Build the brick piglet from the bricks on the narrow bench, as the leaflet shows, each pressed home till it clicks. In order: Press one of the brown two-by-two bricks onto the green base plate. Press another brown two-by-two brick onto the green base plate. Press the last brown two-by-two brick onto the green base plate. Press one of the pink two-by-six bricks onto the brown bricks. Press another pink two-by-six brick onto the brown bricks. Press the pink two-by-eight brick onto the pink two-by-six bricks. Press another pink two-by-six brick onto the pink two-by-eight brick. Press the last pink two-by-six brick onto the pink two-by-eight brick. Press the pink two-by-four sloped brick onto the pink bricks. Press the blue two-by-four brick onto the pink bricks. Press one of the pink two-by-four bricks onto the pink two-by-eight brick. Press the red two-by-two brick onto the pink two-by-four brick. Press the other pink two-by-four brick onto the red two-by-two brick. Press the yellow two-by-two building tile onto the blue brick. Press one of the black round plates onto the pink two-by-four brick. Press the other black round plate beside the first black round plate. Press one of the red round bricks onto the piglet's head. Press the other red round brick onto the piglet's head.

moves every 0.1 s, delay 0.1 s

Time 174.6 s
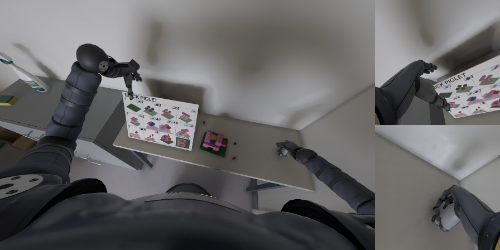C558 R642680318500600500552500585000t518535607i519554608m507544565r490541558l479540553e630588229 L442598362500600500491500400096t515512623i521394624m504394625r487393622l472396602e395595290

R484470503500499500500
R472468504499498500500m500501499r499501499l500501499e509481499
R462470506499497500500e506487501
R453474507500497500500e501498502
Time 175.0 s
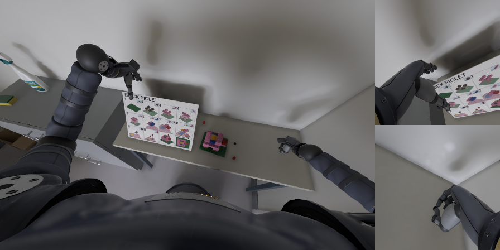C558 R633668319500600499550501586000t518535607i519554608m507544563r490542557l478541551e633581228 L442598362500600500491500400096t515512623i521394624m504394625r487393622l472396602e395595290

R447477507500496500500r500501499l500501500
R443481508500496500500
R442485509500496501500
R441489509500497501500
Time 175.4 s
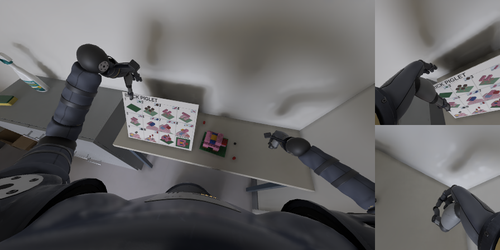C558 R610659322501600499546500589000t518535607i519554608m507544563r490543556l478542551e630588230 L442598362500600500491500400096t515512623i521394624m504394625r487393622l472396602e395595290

R441491508500497500500
R441493509500496500500
R441495509500496500500e473533522
R440497509500496500500e470532525
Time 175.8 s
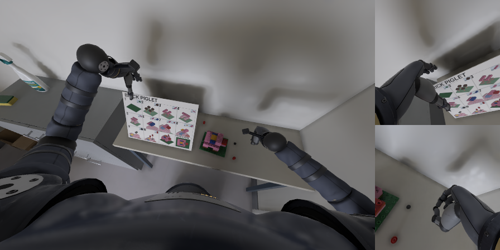C558 R582655327501600499540500591000t518535607i519554608m507544563r490543556l478542551e619603238 L442598362500600500491500400096t515512623i521394624m504394625r487393622l472396602e395595290

R441498508500496501500e466530524
R446500507500497501500e466526522
R453503506500497500500e469521519
R463504505e474515515
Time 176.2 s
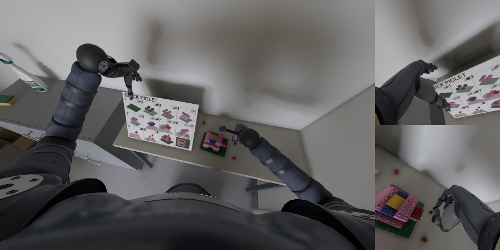C558 R561655329500600500536500593000t518535607i519554608m507544563r490543556l478542551e605614248 L442598362500600500491500400096t515512623i521394624m504394625r487393622l472396602e395595290

R473504504500498500500
R485503502
R495501501
hold
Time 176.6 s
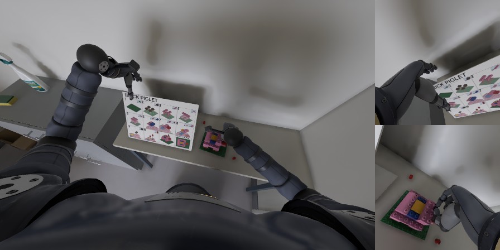C558 R551656331500600499534500594000t518535607i519554608m507544563r490543556l478542551e599617251 L442598362500600500491500400096t515512623i521394624m504394625r487393622l472396602e395595290

hold
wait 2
R500501499
R501502499
R501502500
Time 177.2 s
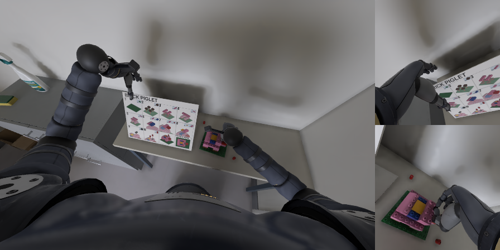C558 R551657331500600499534501594000t518535607i519554608m507544563r490543556l478542551e600617250 L442598362500600500491500400096t515512623i521394624m504394625r487393622l472396602e395595290

R500502500
R500503500
R500503500
R500502500
